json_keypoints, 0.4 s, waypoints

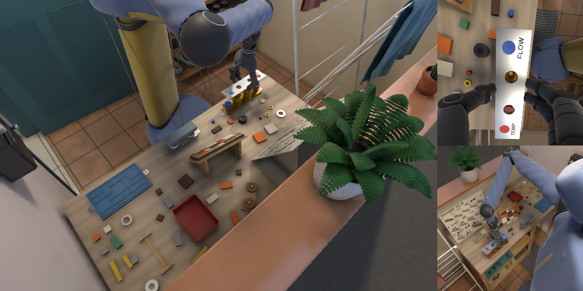R 498 -209 124, -3 0 -100, -89 46 2, 52, tips 0 -38 176, 15 37 178, -15 37 178. Base. Camera 722 -1112 1009, -19 51 -84, 93 36 1
{"arm": {"points": [501.2, -208.5, 243.9, 530.0, -225.5, 123.1, 466.0, -192.1, 124.7], "thumb": [0.0, -37.6, 176.1], "index": [15.2, 37.0, 177.8], "middle": [-15.2, 37.2, 177.8]}, "base": [0.0, 0.0, 0.000]}

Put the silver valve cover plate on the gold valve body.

{"arm": {"points": [500.1, -211.7, 219.5, 522.9, -223.5, 98.9, 472.2, -196.9, 100.3], "thumb": [0.0, -18.1, 171.2], "index": [15.2, 21.4, 174.6], "middle": [-15.2, 21.5, 174.6]}}
